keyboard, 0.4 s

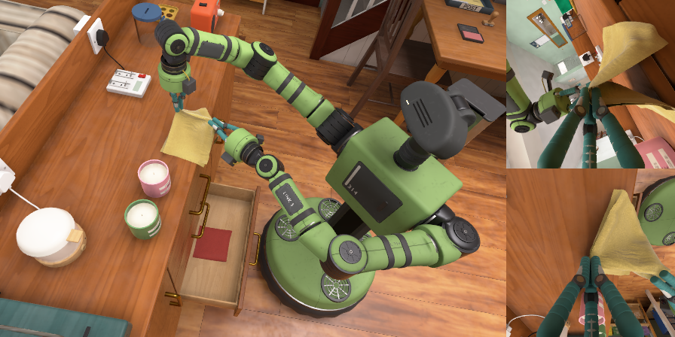R -132 696 652, 0 100 0, 93 0 37, 3. L -22 700 603, -69 13 71, 10 99 -8, 5. Camera 1383, 11 83 54, 99 -13 0

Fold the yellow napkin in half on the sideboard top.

R> d13 r51 w12 e2 x3 L> d10 r51 w7 e2 l3 x5
